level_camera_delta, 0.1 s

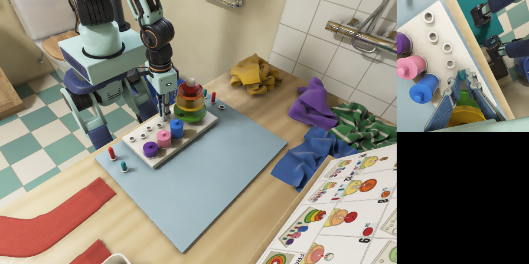R -90 573 610, 0 100 1, -52 -1 85, 12. Base. Camera 634, 3 74 68, 100 -4 0

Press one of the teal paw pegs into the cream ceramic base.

R499498499499499501515 B500500500
